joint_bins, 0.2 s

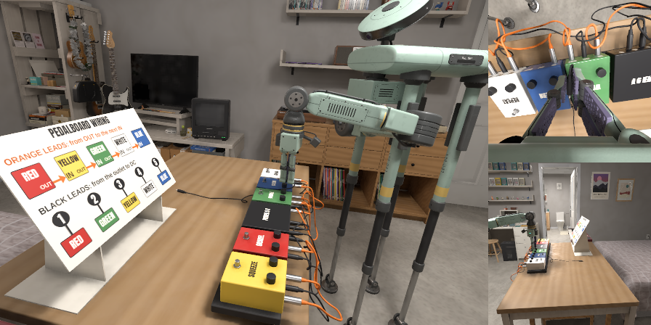R joints -99 98 77 112 -103 -99 11, 557 295 894, 0 -1 -100, 45 89 -1, 9. Torso joints 600. Base. Camera 773 1084 1216, -9 -94 -33, -100 8 5

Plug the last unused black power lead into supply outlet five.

116 129 128 126 129 127 135 1 127 128 128 128
